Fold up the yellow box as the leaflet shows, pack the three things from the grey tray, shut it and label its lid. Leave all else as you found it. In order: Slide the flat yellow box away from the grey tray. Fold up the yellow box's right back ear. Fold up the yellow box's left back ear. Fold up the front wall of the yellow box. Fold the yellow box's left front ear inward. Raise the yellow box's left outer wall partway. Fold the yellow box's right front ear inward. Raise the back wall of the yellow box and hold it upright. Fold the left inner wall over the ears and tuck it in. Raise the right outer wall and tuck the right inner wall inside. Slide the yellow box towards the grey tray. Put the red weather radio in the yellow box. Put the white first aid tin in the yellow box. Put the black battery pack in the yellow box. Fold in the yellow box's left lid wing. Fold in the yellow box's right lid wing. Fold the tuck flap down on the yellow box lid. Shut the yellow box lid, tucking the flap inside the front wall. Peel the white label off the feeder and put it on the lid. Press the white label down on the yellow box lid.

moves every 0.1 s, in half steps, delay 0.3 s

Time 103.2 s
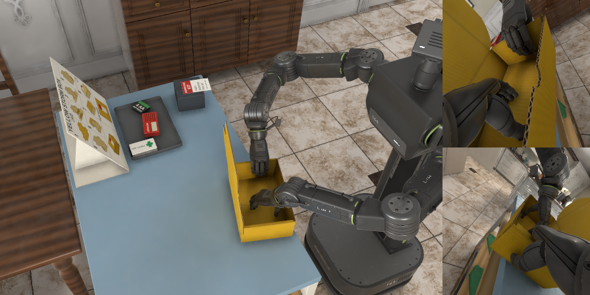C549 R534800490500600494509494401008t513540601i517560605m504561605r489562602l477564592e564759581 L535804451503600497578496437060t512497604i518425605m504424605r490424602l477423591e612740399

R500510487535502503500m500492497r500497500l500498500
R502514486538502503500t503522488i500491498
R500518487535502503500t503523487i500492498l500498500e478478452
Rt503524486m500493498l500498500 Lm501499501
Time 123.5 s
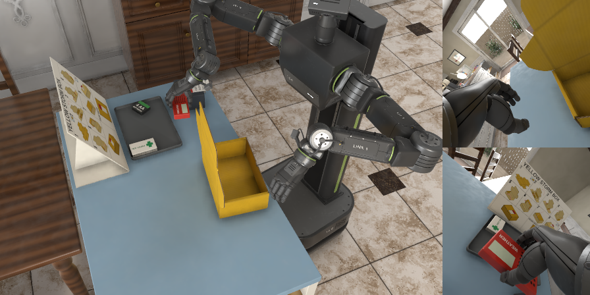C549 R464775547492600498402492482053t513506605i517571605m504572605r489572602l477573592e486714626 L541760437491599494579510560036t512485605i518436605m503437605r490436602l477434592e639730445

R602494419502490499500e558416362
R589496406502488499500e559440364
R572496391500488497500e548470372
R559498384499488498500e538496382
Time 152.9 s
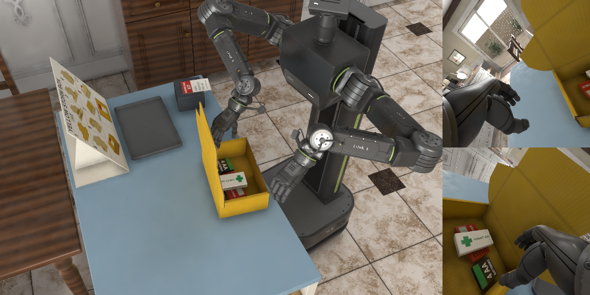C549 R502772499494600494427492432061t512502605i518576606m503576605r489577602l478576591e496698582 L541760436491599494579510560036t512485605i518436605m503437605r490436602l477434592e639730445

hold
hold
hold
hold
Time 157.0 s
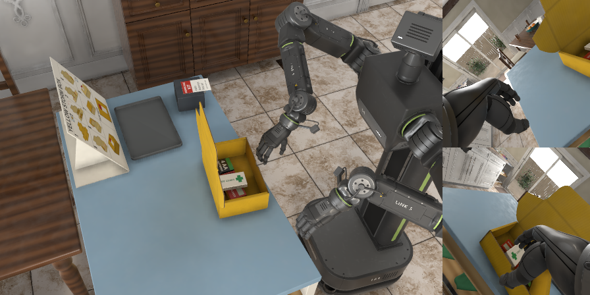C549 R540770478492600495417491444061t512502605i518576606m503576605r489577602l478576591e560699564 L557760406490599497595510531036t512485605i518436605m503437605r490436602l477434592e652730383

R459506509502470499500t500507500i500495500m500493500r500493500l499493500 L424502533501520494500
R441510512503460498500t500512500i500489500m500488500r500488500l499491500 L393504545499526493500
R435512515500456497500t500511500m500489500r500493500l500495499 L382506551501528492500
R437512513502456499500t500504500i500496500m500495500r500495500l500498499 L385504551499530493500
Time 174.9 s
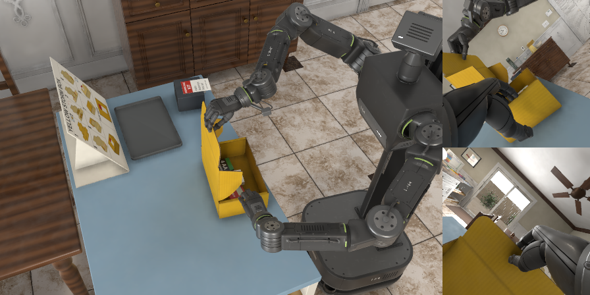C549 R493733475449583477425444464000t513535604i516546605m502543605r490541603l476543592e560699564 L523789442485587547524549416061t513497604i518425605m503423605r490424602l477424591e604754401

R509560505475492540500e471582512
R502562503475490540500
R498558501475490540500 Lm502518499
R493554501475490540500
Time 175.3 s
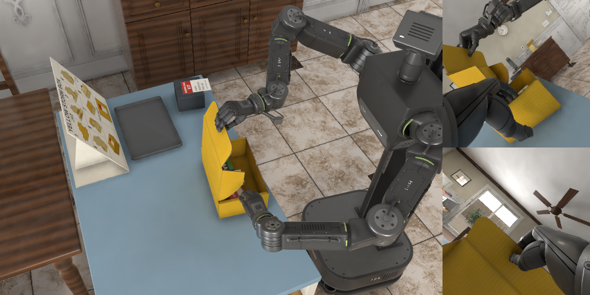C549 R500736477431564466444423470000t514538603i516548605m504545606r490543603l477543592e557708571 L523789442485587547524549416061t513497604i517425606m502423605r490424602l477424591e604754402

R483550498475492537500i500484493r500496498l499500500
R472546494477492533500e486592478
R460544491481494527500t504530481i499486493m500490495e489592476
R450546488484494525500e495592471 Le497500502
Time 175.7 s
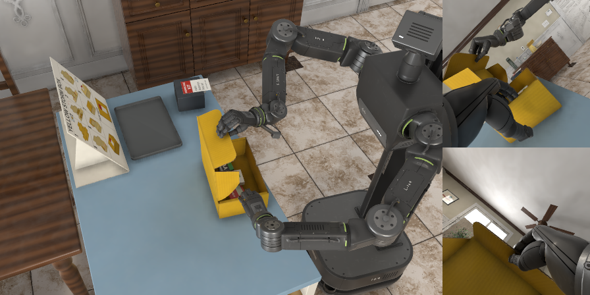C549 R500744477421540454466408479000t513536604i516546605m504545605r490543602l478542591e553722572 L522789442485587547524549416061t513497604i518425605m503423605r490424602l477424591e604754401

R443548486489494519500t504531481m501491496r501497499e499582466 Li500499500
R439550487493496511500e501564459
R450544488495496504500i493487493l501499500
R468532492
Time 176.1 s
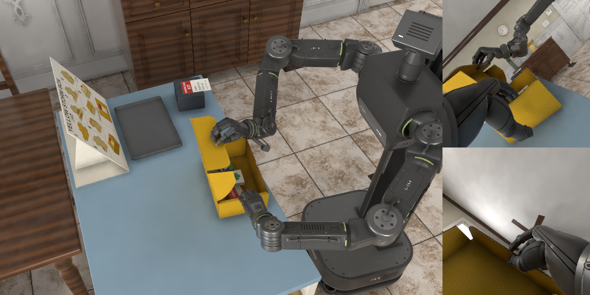C549 R494749475417518448485402490000t513533604i524543604m502545605r489544602l477542591e551736568 L522789443485587547524549416060t513497604i518425605m503424605r490424602l477424591e604754401

hold
Rt506531481i499487494m500488494r500494497l502497499 Li500500501m500518499
hold
hold
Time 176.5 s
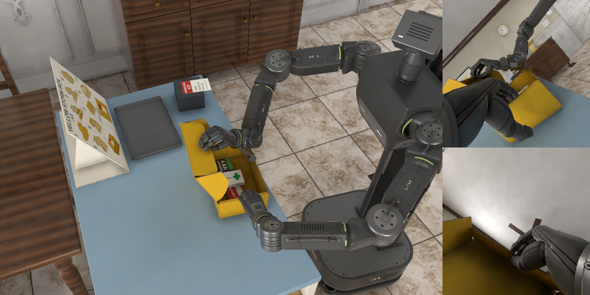C549 R485754473416510446492401493000t513535604i518545604m504547606r490546603l477544592e551744562 L522789442485587547524549416061t513497604i518424605m504424605r490424602l477424591e604754401

Ri496485493m503487494r501495498l502498499
R500512500
R503510500t505524487i496487494m502490495r501496499 Li501501499
R511502501504498489500t501509497i501495498m497496498r500498500l500499500
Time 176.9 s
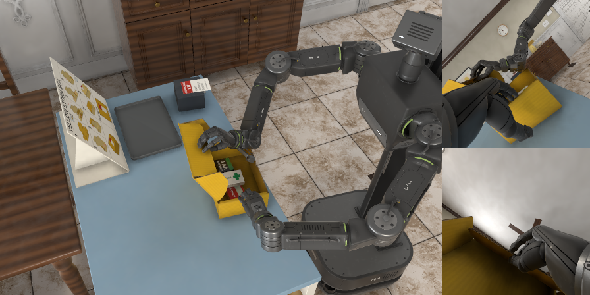C549 R485754473416510446492401493000t513534604i522544604m501547606r489546602l477543592e551745561 L522789442485587547524549416061t513497604i518424606m503424605r490424602l477424591e604754401

R521492504508500484500t500499500i506500500m495501500r499500500l500501500
R528484506510500480500t500499500i505501500m497501500r500501500 Li500501500
R533478507511500479500t501499500i502501500m499502500r500502500l500502500
R539470508516498472500t501498500i501501500m500502500r500502500l500502500e501444544 Le497500502
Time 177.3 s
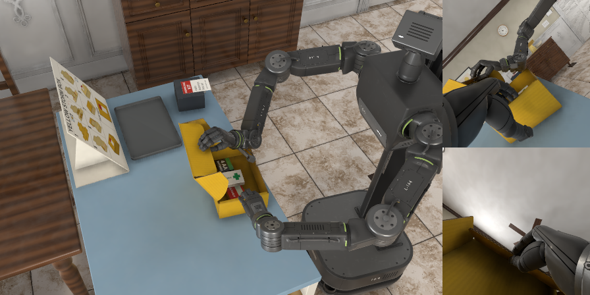C549 R486754473417511446491401493000t512534604i516545605m504547606r489547602l477544592e551744562 L522789442485587547524549416061t513497604i518424605m503424605r490424602l477424591e604754401

R545462509521496466500t500494500i501505500m500506499r500504500l501507500e505430546
R549452508525496460500t500489500i500512499m500512498r500511500l500512500e510412543 Li499501500
R551444504525494460500t500484500i498518499m501514499r500515500l499517500e515406536
R549438498527494459500t500482500i495524498m502515500r500518500l500519500e522394521
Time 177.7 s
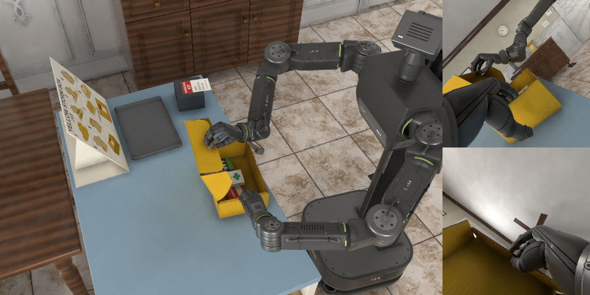C549 R491751474419524447480403486004t513532604i521548605m501550606r489549602l477546592e551738569 L522789443485587547524549416061t513497604i518424605m503424605r490424602l477424591e604754401

R544432491528494461500t500481501i497521500m502516501r501513500l500517500e527386509
R534432489528494461500t500482500i498513501m501516500r501517500l500515498e535382496
R523434484528494461500i500507501l501509498 Lm501519498
R507440482529494460500i500502501l500507497
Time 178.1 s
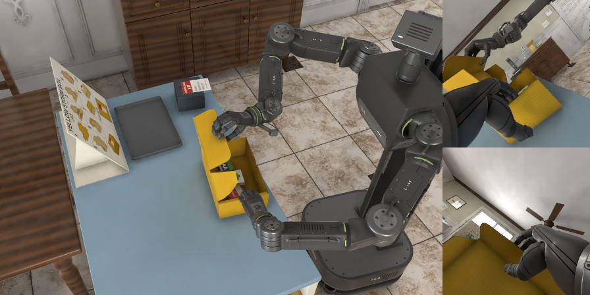C549 R500743475428549451459413472036t513516604i520566604m502565605r489564603l476563593e553723576 L522789443485587547524549416061t513497604i517424605m503424605r490424602l477424591e604754401

R494446479529494460500t500497500
R479452476529494460500 Lm500518499
R465456474528496461500l500501500e539430419 Lm500518499
R447466468527496464500l501499501e508482413
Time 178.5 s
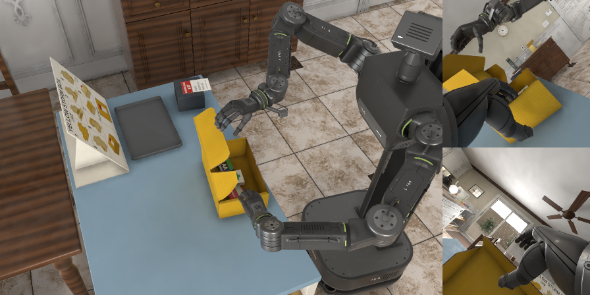C549 R505733473444572459443430457068t513499604i518581605m503580605r490580603l477579590e559703574 L522789443485587547524549416060t513497604i517425605m504425605r490424602l477424591e604754401

R432484464526494465500l501500500
R418520462524492469500 Li501500501
R415552465519492473500l500501500 Lm501518499
R437554478514494482500
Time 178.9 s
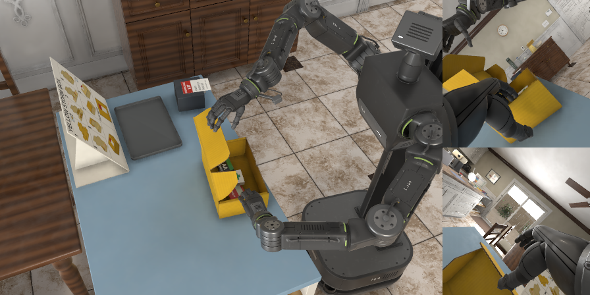C549 R500726470463588472431453445070t513498605i518581606m503580605r490581603l477581589e566690562 L522789442485587547524549416060t513497604i517425605m503424605r490424602l477424591e604754401

R467538490
hold
hold
Li499501499
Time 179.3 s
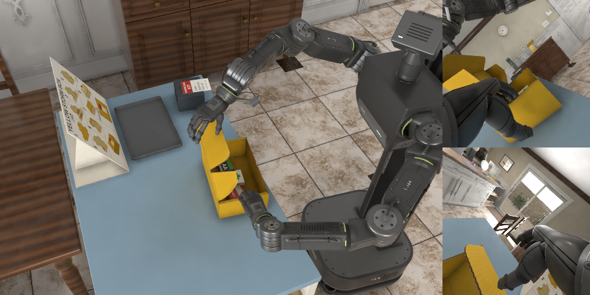C549 R487730463479596482428473437070t513498605i518581606m503580605r490581603l477581589e560705544 L522789442485587547524549416061t513497604i518424606m504424605r490424602l477424591e604753401

Lm500518499
hold
hold
R500504500
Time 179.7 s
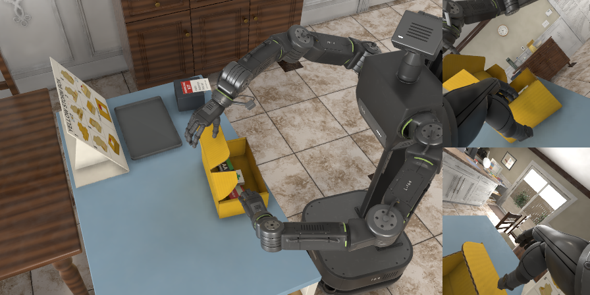C549 R486732463480597483428474436070t513498605i518581606m503580605r490581603l477580590e559707542 L522789442485587547524549416061t513497604i518424605m504424605r490424602l477424591e604753401

hold
hold
hold
R502512499499500498500
R502522499500500497500
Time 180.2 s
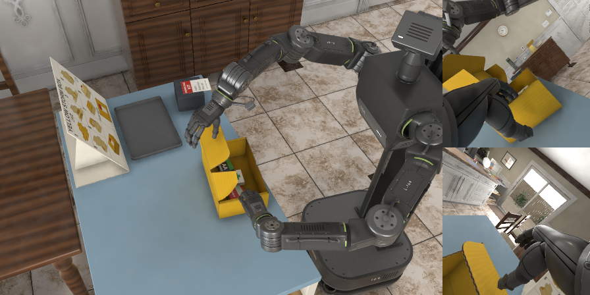C549 R486733463480597483428474436070t513498605i518581606m503580605r490581603l477580590e559707542 L522789442485587547524549416061t513497604i517424605m503424605r490424602l477424591e604753401

R504530499
R508532501
R529528505500500497500
R553526512e508460547
R577530518e514446560
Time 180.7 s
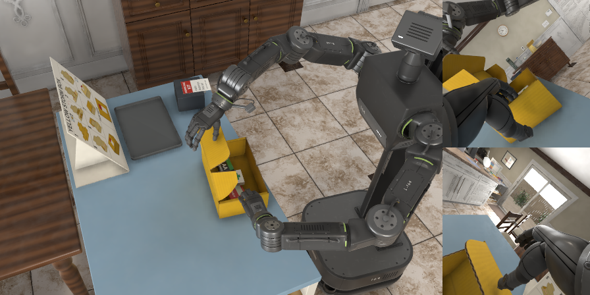C549 R486735463481597483427475436070t513498605i518581606m503580605r490581603l477580590e559708542 L522789442485587547524549416061t513497604i517424605m503424605r490424602l477424591e604753401

R588540523e511456567
R591550523e502482564
R586552520e499494554
R567548514500500500500e498498537 Lm500519498
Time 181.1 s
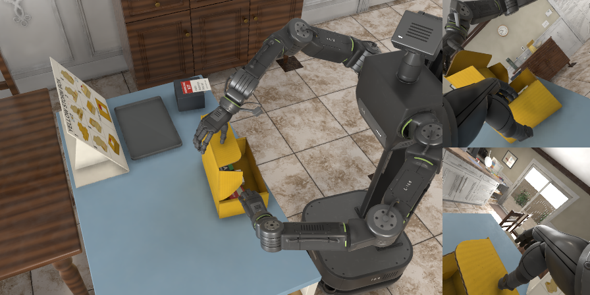C549 R494740464481597484427475436070t512498605i518581606m503580605r490581603l477580590e560702549 L522789442485587547524549416061t513497604i517424605m504424605r490424602l477424591e604753401

R549540510
R533536507498500501500
R529534505
R525536506498500501500t501499499i499499500
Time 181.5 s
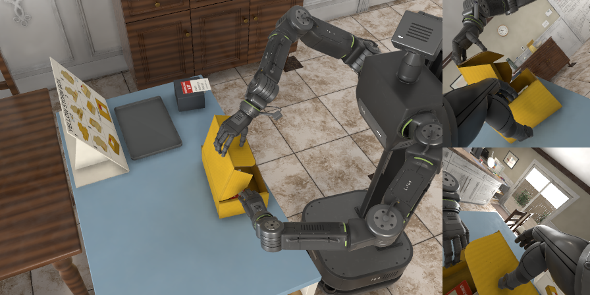C549 R508748468481597483427475436069t512499605i518581606m503580605r490581603l477580590e560699559 L522789442485587547524549416061t513497604i517425605m503424605r490424602l477424591e604754401

R522536506498500501500
R522538506
R521538504498500501500
R516540505 Lm501518499
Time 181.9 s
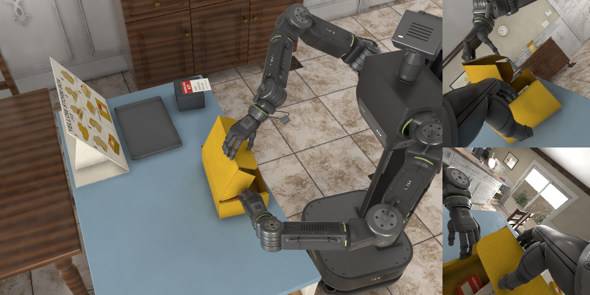C549 R514753469480597483427474437070t512498604i518581605m503580605r490581603l477580590e560699562 L522789443485587547524549416060t513497604i517425605m503425605r490424602l477424591e604753401

R512542503t501500501e493518501
R510542503i501498500e492518499
R508544501t500501501e490520497
R506548501i501498500e488526494 Lm500518499
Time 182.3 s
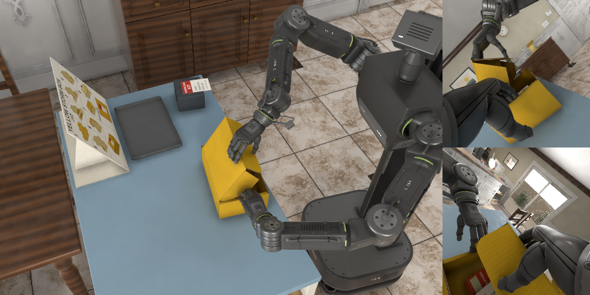C549 R517760470479596482427473437071t513497604i517582605m503580605r490581603l477580590e558702563 L522789443485587547524549416060t513497604i517425605m503424605r490424602l477424591e604753401

R502552499503500498500t499503500
R499552498505500494500t499504501
R497550500508500491500t499505501i500497501
R500544500508498491500t499506501
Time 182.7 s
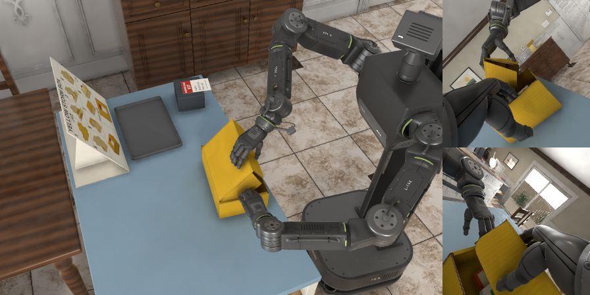C549 R519767470480596482427473437073t514495604i518581605m503580605r490581603l477580590e557705563 L522789442485587547524549416060t513497604i517425605m503424605r490424602l477424591e604753401

R503540500t498507501i500494501
R504534502t498508501i500494502
R504528502502500499500t497508501i500494502
R501522502
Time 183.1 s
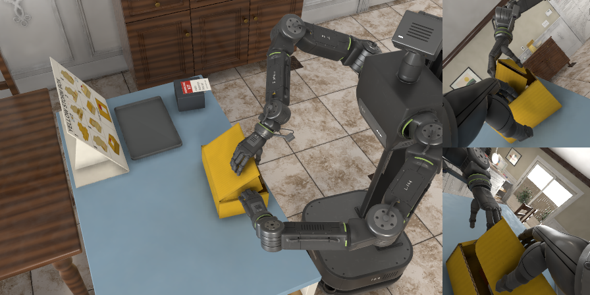C549 R519774470483597485426477436075t514494604i518584605m503581605r490581603l477580590e556708561 L522789442485587547524549416060t513497604i517425605m503424605r490424602l477424591e604754401

Rt497508501
hold
Rt497508500i499495500
Lm501517498
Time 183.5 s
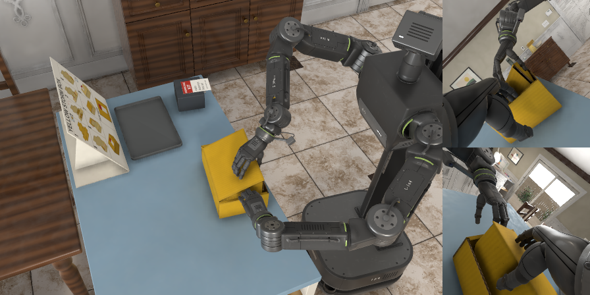C549 R521778470484598485427478436072t514497604i518581606m503581605r490581603l477580590e555711560 L523789442485587547524549416060t513497604i517425605m503424605r490424602l477424591e604754401

Rt498506500i500498500m500498500r500496500l499498501
R503508508498500504500t499509501i500497501m500497500r500495500l499497501
R515512516491500512500t499508501i500498501
R527514525483500521500t499505501i500498501m500498500e490538546 Lm501517499
R532514528478500524500t499501501i500497501e489550551 Li501500500
